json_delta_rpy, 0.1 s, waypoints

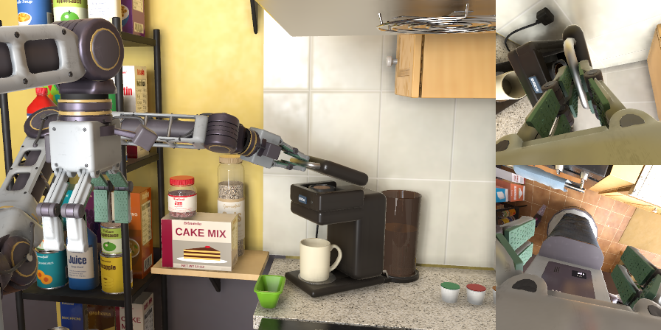R 350 33 341, 0 0 -100, 0 -100 0, 112. L 557 696 341, 67 66 -35, 29 20 94, 14. Camera 655 -543 532, -17 97 -16, 98 17 0

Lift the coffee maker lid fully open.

{"right": {"position": {"x": 1.3, "y": 1.6, "z": -0.9}}, "left": {"position": {"x": 27.8, "y": 15.3, "z": 40.0}, "rotation": {"roll": 2.0, "pitch": -2.1, "yaw": -0.1}, "grip": 0.00}}
